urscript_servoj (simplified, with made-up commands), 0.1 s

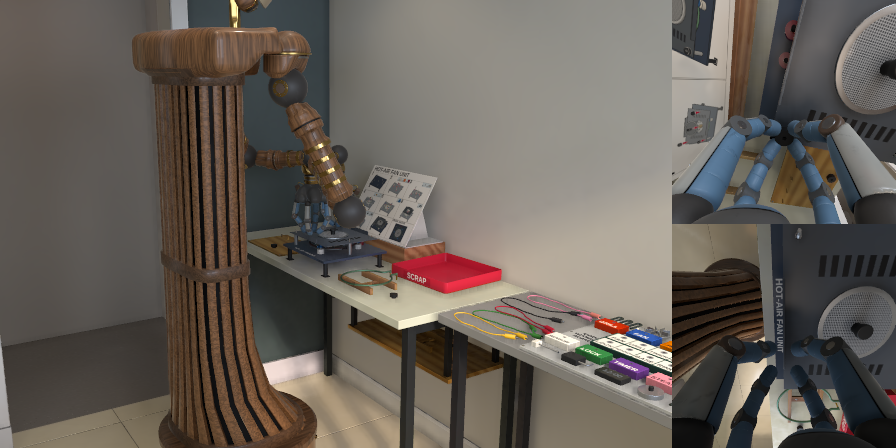R joints 59 29 -118 132 28 -114 126, 336 -20 163, 0 0 -100, 63 -78 0, 36, tips 0 -28 179, 27 0 179, 0 28 179, -27 0 178. L joints 48 46 -96 107 47 -97 111, 570 118 135, 0 0 -100, -60 -80 0, 21, tips 0 21 177, 20 1 177, 0 -20 178, -21 0 178. Torso joints 551. Base. Camera -1232 -2184 789, 60 77 -22, 79 -61 0
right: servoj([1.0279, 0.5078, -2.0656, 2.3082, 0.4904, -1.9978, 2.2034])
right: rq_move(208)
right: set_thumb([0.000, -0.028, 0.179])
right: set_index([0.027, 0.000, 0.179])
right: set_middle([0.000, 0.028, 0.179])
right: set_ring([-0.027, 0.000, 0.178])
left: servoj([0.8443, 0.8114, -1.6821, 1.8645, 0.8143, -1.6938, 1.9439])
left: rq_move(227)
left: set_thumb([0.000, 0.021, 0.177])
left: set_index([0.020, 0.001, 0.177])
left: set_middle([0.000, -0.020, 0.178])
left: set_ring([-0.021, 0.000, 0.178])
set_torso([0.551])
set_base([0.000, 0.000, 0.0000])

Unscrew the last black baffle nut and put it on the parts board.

right: servoj([1.0283, 0.5082, -2.0665, 2.3078, 0.4899, -1.9970, 2.2036])
left: servoj([0.8464, 0.8005, -1.6729, 1.8671, 0.8060, -1.7051, 1.9865])
left: rq_move(247)
left: set_thumb([0.000, 0.011, 0.172])
left: set_index([0.008, 0.000, 0.171])
left: set_middle([-0.001, -0.006, 0.170])
left: set_ring([-0.007, -0.001, 0.170])
set_base([0.000, 0.000, -0.0002])
